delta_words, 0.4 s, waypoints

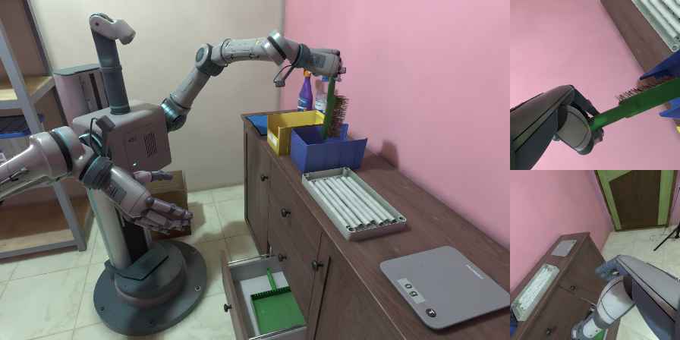R -157 355 493, 64 48 59, 50 32 -80, 93, tips 15 -10 122, 21 103 119, 4 105 123, -13 105 119, -28 101 98. L 251 213 932, 58 41 71, -78 3 62, 7, tips 12 -32 120, 21 -59 122, 3 -49 121, -7 -29 63, -18 -30 56. Camera 1269, 0 51 86, 100 -1 0

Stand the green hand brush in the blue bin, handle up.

R right 0 L right 4 down 61 away 1 tipaway 0 close 7t507469486i498524490m502509494r499499501l501500500
